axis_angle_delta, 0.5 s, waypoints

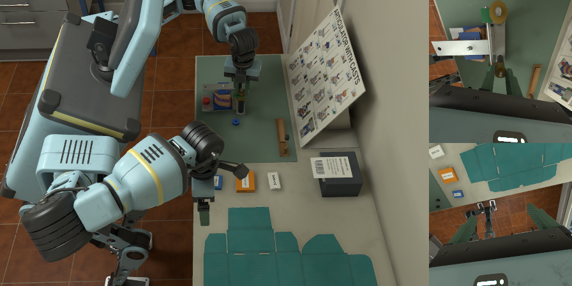R 375 -328 278, 0 0 -100, 0 -100 0, 110. L 499 195 113, 0 1 -100, 97 -24 0, 23. Base. Camera 397 -911 1206, 0 63 -78, 100 -2 -1

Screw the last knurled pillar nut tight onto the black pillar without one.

right position: 0.0 0.0 0.0
left position: 0.0 0.0 0.0; rotation: 0.00 0.01 -1.00 64.4; gripper: 0.0
base: 0.0 0.0 0.0
